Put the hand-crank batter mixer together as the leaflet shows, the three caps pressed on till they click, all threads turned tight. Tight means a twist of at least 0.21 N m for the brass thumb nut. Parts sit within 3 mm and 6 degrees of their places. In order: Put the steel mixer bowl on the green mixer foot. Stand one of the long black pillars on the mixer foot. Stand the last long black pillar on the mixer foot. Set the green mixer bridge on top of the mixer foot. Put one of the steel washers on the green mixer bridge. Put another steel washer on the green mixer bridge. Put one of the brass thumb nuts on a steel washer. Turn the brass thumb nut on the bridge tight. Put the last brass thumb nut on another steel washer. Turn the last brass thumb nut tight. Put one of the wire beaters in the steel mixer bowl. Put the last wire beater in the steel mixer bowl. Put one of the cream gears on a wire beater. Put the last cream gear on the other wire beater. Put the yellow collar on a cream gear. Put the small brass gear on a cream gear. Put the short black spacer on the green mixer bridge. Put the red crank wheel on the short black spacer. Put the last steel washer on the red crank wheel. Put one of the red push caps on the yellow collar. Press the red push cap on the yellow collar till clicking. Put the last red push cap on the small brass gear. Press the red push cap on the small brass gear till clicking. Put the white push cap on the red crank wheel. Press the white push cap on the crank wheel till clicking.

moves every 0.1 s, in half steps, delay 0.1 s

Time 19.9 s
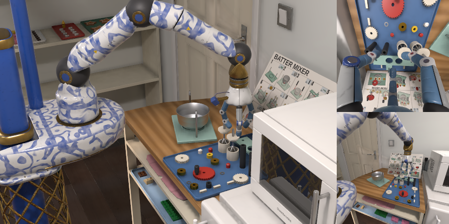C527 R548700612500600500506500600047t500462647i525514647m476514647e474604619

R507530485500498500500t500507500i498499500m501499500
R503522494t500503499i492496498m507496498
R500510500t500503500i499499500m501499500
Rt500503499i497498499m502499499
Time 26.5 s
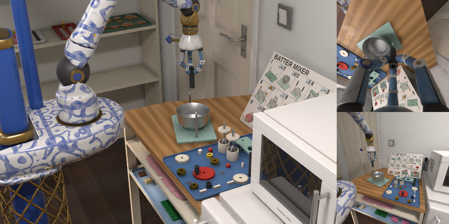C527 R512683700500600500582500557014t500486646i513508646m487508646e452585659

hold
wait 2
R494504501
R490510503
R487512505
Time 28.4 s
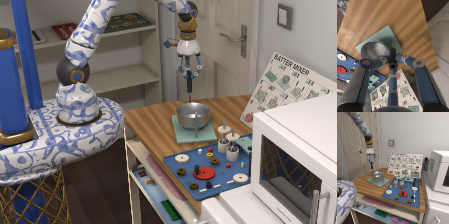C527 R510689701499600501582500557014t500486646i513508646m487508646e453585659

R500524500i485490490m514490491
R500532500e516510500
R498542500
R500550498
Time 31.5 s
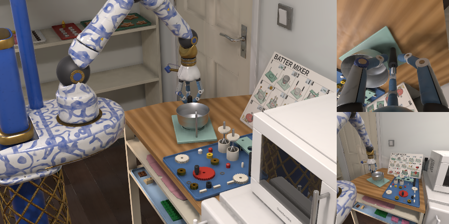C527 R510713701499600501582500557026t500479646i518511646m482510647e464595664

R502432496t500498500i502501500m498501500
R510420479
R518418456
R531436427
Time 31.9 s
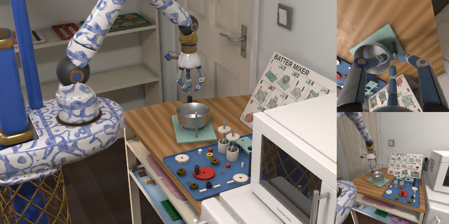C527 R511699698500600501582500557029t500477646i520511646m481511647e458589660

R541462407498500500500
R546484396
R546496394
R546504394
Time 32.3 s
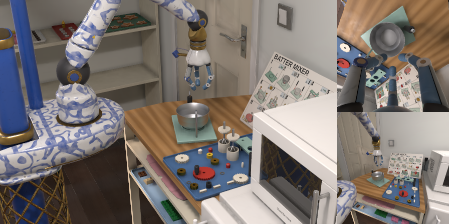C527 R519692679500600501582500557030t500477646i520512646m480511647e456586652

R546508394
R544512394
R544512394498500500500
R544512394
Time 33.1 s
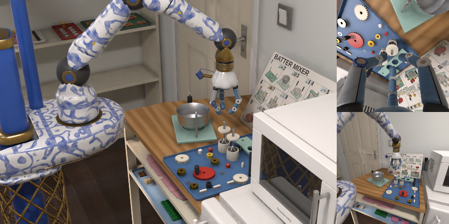C527 R539696635499600501582500557030t500477646i520512646m480511647e467593635

R546512396
R546512394
R544512396
R541514404
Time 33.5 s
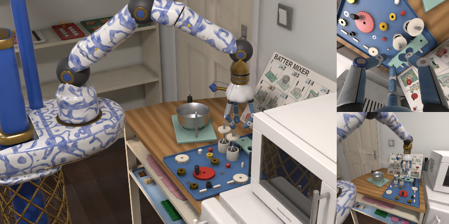C527 R549698613499600501582500557030t500477646i520512646m480511647e474602625

R538516415
R528526436
R518534460
R508532481
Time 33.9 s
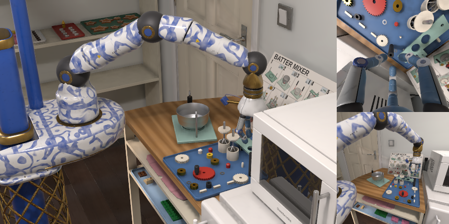C527 R556703597499600501582500557030t500477646i520512646m480511647e481614617

R503522494
R500510502
hold
hold
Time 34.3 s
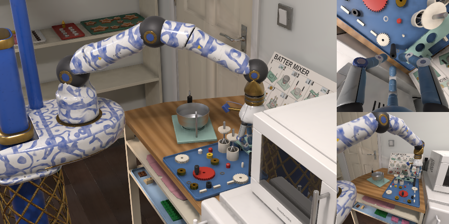C527 R556707596500600500582500557030t500477646i520512646m480511647e482617615

hold
R500500500
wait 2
R500510500
R500522500
R502532500
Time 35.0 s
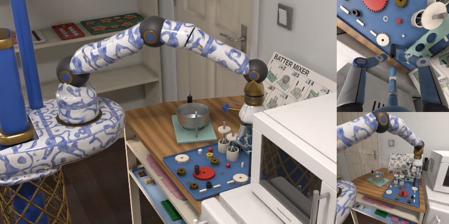C527 R556707596500600500582500557030t500477646i520512646m480511647e482617616

R502536500
R500534500
R498528500
R498520500
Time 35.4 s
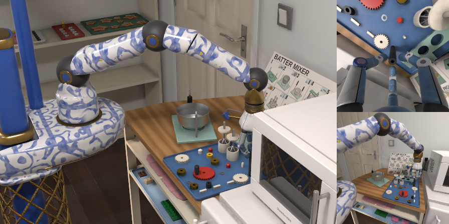C527 R557714596500600500582500557030t500477646i520512646m480511647e484621615

R500512500
R502506500
hold
R500500500
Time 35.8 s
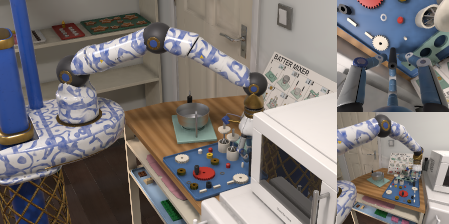C527 R557717596500600500582500557030t500477646i520512646m480511647e485622615

Rt500502500i498499500m503499500
Rt500504500i496498500m505498500
Rt500504500
Rt500504500i496498500m505497500
Rt500504500i496497500m505497500
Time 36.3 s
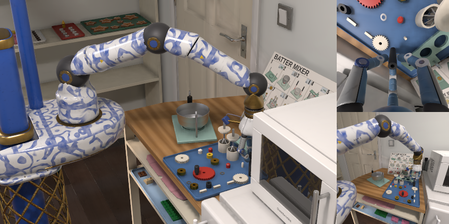C527 R557718596500600500582500557023t500480646i517510646m484510647e485622615

Rt500504500i496497500m505497500
Rt500504500i496497500m505497499
Rt500502499i496498498m504497498
Rt500507496i490494494m510494494
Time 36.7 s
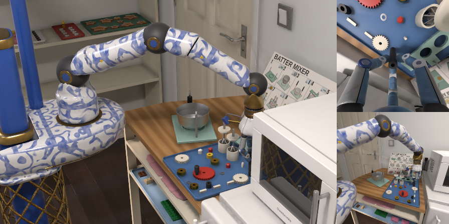C527 R557717596500600500582500557016t500484647i514508647m487508648e485622615

Rt500512493i484491490m516491489
Rt500513493m516491489
Rt500512494m516491490
Rm515492491
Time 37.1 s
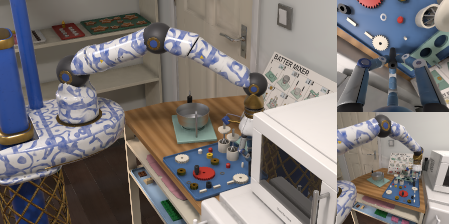C527 R557718596500600500582500557013t500485646i513508646m489506646e485622615

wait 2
R500492500
R500482500
R500466500
R500452500
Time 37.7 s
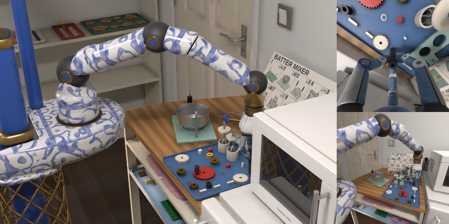C527 R557715596500600500582500557013t500485646i513508646m489507646e484621615

R500434500
R498418502500498500500
R493408511500492500500
R484406525500484502500
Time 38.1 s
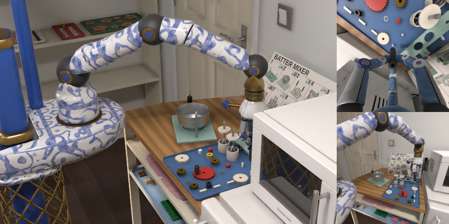C527 R556701596501600500581499558013t500485646i513508646m489507646e481616616

R469420547500476502500
R457440566500468502500
R451460576500464502500
R450474578500464502500
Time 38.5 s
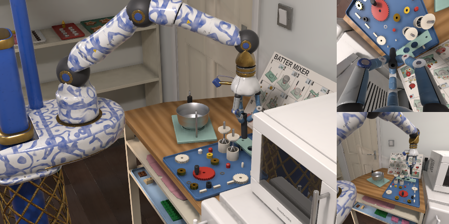C527 R549686607501600500569500573013t500485646i513508646m489507646e474603621

R451486576502464502500
R453492574502464502500
R453496572502462502500i485490491m515492492
R453498572500462502500
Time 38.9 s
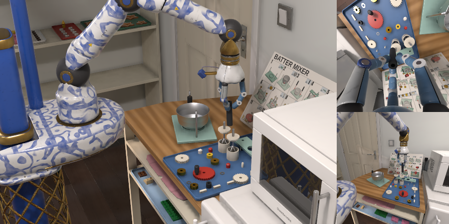C527 R539683622500600500548500588013t500485646i513508646m489507646e464592626

R453498574500464502500
R453496574502464502500
R450496578502464502500
R450496582502464500500
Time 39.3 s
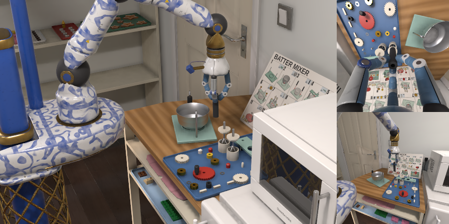C527 R529682637500600500523500597013t500485646i514507646m489507646e457586631

R450498580500468500500
R453498574500472502500
R460500562502480502500
R469502549502486502500
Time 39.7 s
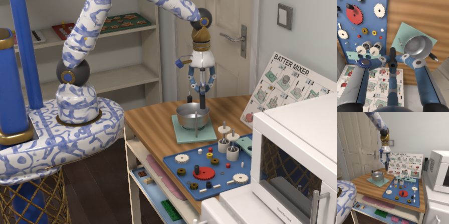C527 R519682653500600499501501600013t500485646i514507646m489507646e450581636

R481506528502492500500
R491510513500496500500
hold
hold
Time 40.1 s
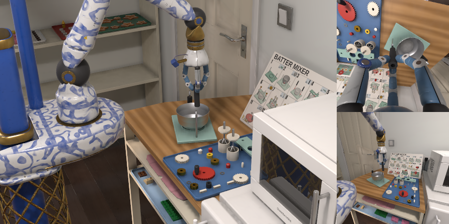C527 R515684658500600500495500600013t500485646i514507646m489507646e447580638

R500500500
R500500500
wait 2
R500504496502500502500
R499510494
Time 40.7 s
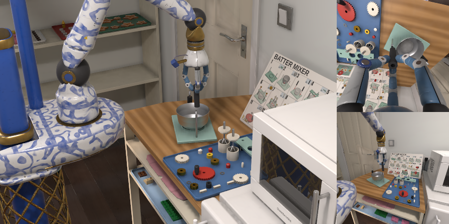C527 R515684659500600500495500600013t500485646i514507646m489507646e448580638

R499512494502500504500
R496510496i484491490m514492491
R498508496e507504491
hold
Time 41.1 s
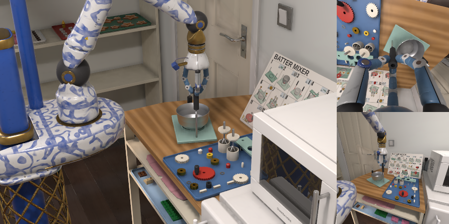C527 R515686657498600501495499600013t500485646i513508646m489507646e449581637

R500504500
R500504500
R500504500
R500506500
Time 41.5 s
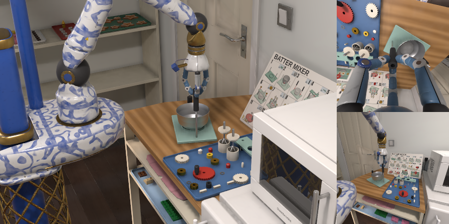C527 R515687657498600501496499600013t500485646i513508646m488507646e450582636

R500506500
R500506500
hold
hold
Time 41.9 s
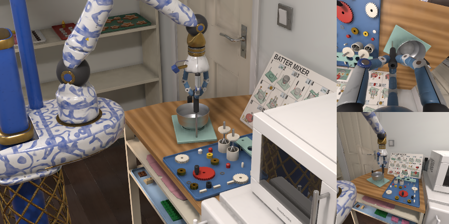C527 R515689657498600501495499600013t500485646i513508646m488506646e451582636

R500500500
hold
R500502500
R500506500
R500514500
R500524500
R500532500
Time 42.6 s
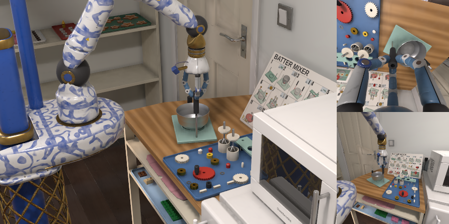C527 R515690657498600501496499600013t500485646i513508646m488506646e452582636

R498542500
R498556500
R500568500i485489491m514495494
R500560500
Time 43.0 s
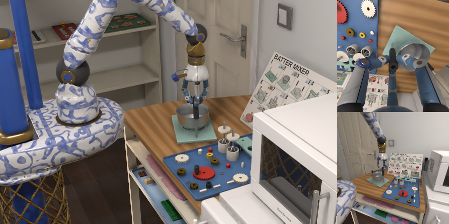C527 R515699657498600501496499600013t500485645i513509646m488505645e456585636

R498554500
R500548500
R500538500500498500500i484489490m515496493
R498530500
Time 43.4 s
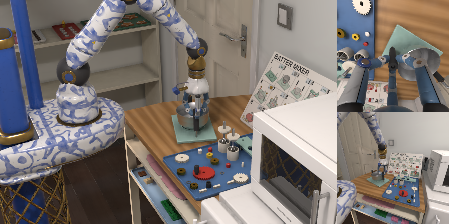C527 R515710657498600501496499600013t500485646i514508646m489505646e463590636

R498520502
R498512502
R498506500
hold
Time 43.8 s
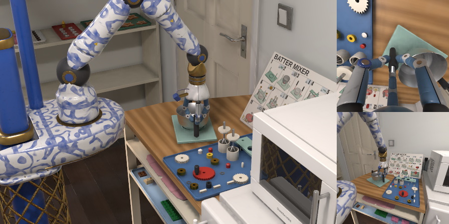C527 R515715657497600501495499600013t500485646i514508646m489506646e466592637

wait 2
Rt500506498i492494496m508498497
Rt500501500i499500500m501500500
Rt500499500i501500500m499500500
Rt500499500i501501500m499501500
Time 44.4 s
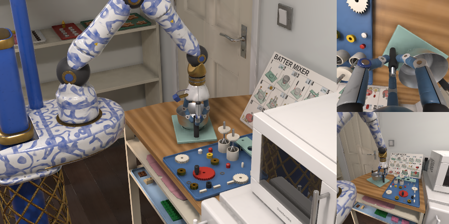C527 R515716657498600501495499600015t500484646i515508646m488506647e466592637

Rt500498499i502501499m499501499
Rt500498499i502501499m498502499
Rt500497499i502501500m498502499
Rm498502500
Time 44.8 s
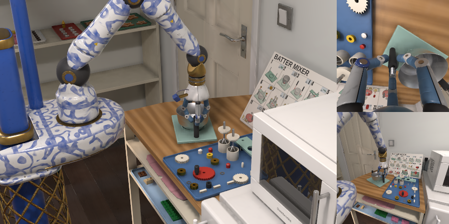C527 R514716657497600501495499600020t500481646i517509646m486507646e466592637

Rm496503501
Rt500499501
Ri501501500
hold
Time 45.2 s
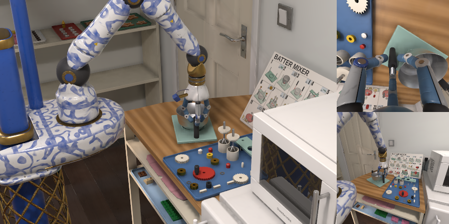C527 R514716657497600501495499600025t500479646i518510646m482510646e466592637

Rm499501500
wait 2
R500484500
R500468500
R500448500
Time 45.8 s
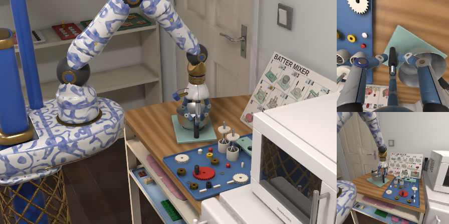C527 R515713657498600501495499600027t500479646i518511646m481511647e465592637

R504434498
R521424488500502500500
R542426476t500497500i503502500m497502500
R568454460500502500500t500494500i505503500m495503500
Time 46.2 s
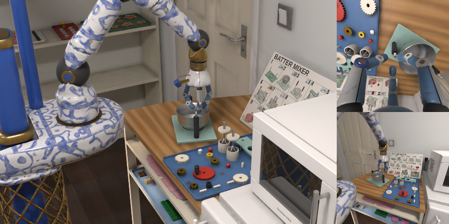C527 R517699656498600501496499600027t500479646i518511646m481511647e459587636

R585488450
R594514445498502500500
R594524443498504498500
R594532445
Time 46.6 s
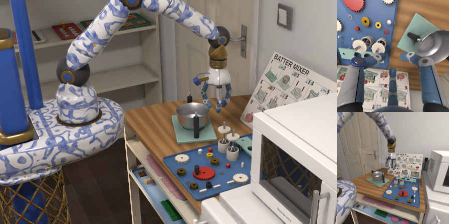C527 R535697646498600501497499600038t500473646i523513646m476513647e466592632

R594538445
R592540446498502498500
R590540446498502496500
R583540450498502496500
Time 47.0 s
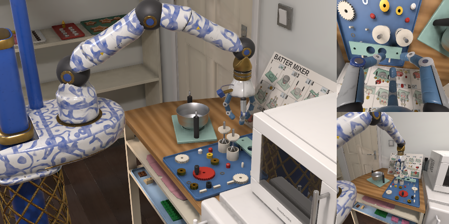C527 R554704635498600501499499600038t500473646i523514646m476514647e479607628

R574542457498502496500
R553544471
R532544483
R515536491
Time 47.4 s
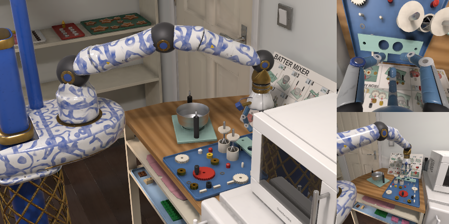C527 R567713627499600500499500600038t500473646i523514646m476514647e489626626

R506524497
R502512498
R500504500
hold
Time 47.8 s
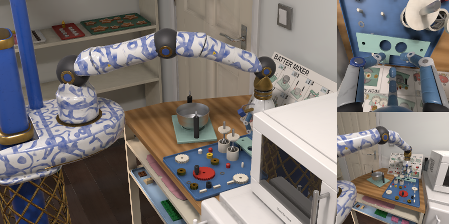C527 R569717626500600500499500600038t500473646i523514646m476514647e491631626

hold
hold
R500510500
R498522500500502500500
R498530500
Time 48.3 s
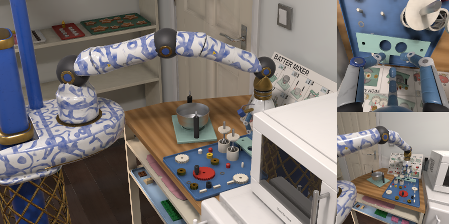C527 R569718626500600500500500600038t500473646i523514646m476514647e491631626

R498534500500502500500
R498536500500502500500
R498534500
R500528500
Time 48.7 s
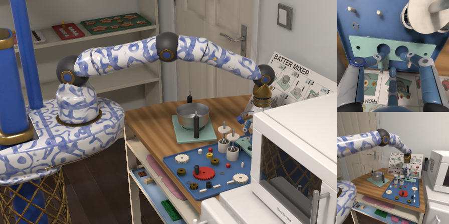C527 R568725626500600500501500600038t500473646i523514646m476514647e492634626

R500524500
R500518500
R500512500
hold
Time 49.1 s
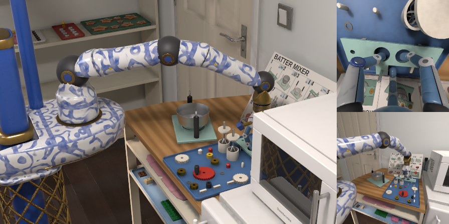C527 R568730626500600500501500600038t500473646i523514646m476514647e493637626

hold
Rt500502500i499499500m502499500
Rt500505500i497498500m504498500
Rm504498500
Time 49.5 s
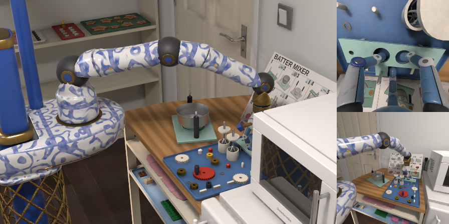C527 R568731626500600500501500600037t500474646i523513646m477513647e493638626

Rt500504500i497498500m504498500
Rt500504500i497498500m504497500
Rt500504500i497498500m504497500
Rt500504500i497498500m504497500
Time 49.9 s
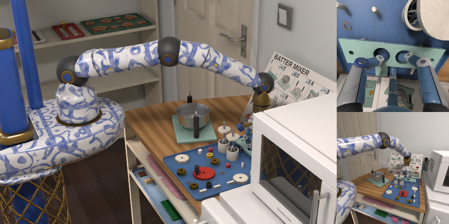C527 R568731626500600500501500600026t500480646i519511646m482510647e493638626

Rt500502500i497498500m505498500
Rt500499500i497498501m501500500
Ri496498501
Ri496498500m500500499
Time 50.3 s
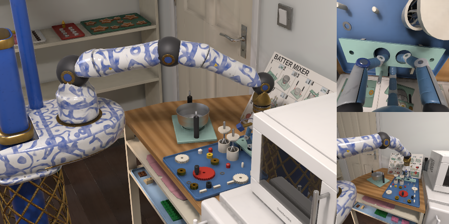C527 R568731626500600500501500600022t500480647i516509647m483510647e493638626

Ri495497500
Ri495497500
Rt500505498i494496497m507496497
Rt500512495i485492491m516491492
Rt500518491i478488484m524487486
Rt500514493i482490487m520489488
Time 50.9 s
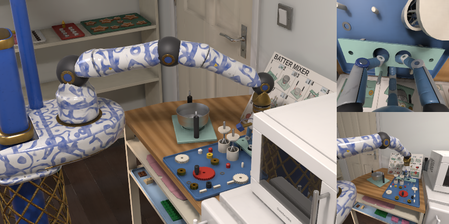C527 R568731626500600500501500600018t500481646i512506647m484509647e493638626

Ri482491488
Rm519489489
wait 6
R498484500
R500468500
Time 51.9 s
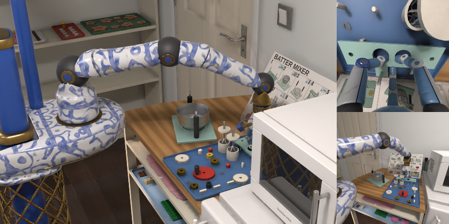C527 R568731626500600500501500600016t500482646i512506646m484509646e493638626

R500446500
R500430502t500514493i481492488m521489488
R491414511500504500500t500517492i478490486m523487486
R481408526500506500500t500518490i476489483m525486483
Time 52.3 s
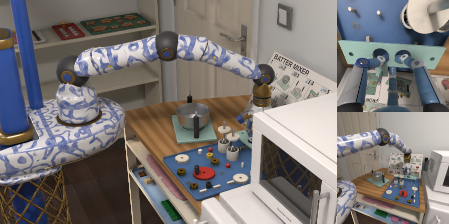C527 R568721626500600500501500600016t500482646i512506646m485509646e491632626

R465414549500508500500t500519490i475489483m526485482
R451432570500510502500
R442450585500512502500
R437464592500514502500
